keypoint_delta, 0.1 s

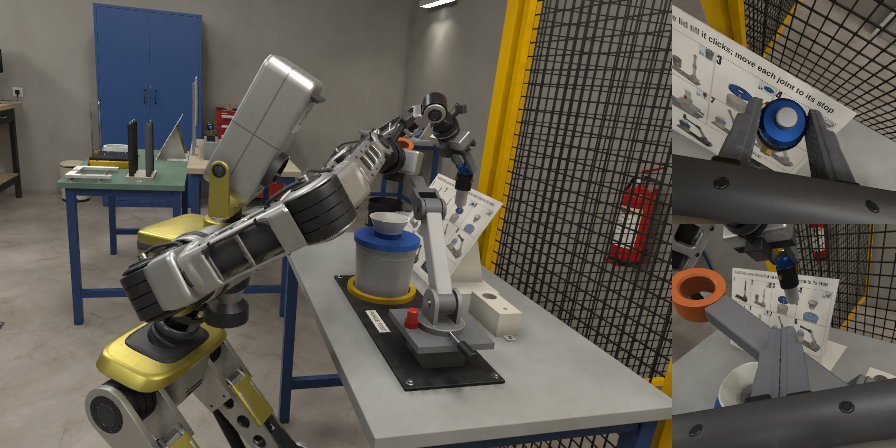R 196 167 1125, 57 21 80, 81 0 -58, 0. L 373 193 1359, 58 73 36, 53 0 -85, 37. Base. Camera 538, 2 27 96, 100 -8 0

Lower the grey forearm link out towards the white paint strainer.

R493532516495501504503501499 L499499500481501532520501469 B500500500
